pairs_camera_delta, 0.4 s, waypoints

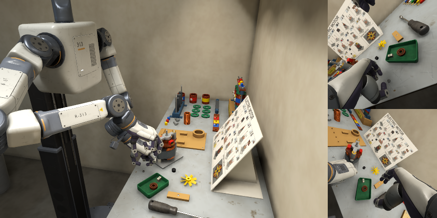R -66 157 808, -2 93 37, 96 -9 26, 54, tips 15 12 124, 24 82 126, 6 81 126, -10 40 66, -21 39 59. L -89 250 985, 2 89 46, -99 -3 11, 11, tips 17 -28 106, 18 -66 108, 6 -43 74, -10 -40 66, -21 -40 60. Base. Camera 644, -1 -92 -39

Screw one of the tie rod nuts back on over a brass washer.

R: position x=+0 y=+0 z=+0 grip=+1 thumb thumb_x=+0 thumb_y=+0 thumb_z=+0 index index_x=+0 index_y=+1 index_z=+0 middle middle_x=+0 middle_y=+0 middle_z=+0 little little_x=+0 little_y=+0 little_z=-1 | L: position x=+0 y=+25 z=+10 rotation rx=-0.4 ry=-14.4 rz=-5.9 grip=-1 thumb thumb_x=+0 thumb_y=+0 thumb_z=+0 middle middle_x=+0 middle_y=+0 middle_z=+0 little little_x=+0 little_y=+0 little_z=+0 | base forward=+0 left=+0 turn_left=+0.0
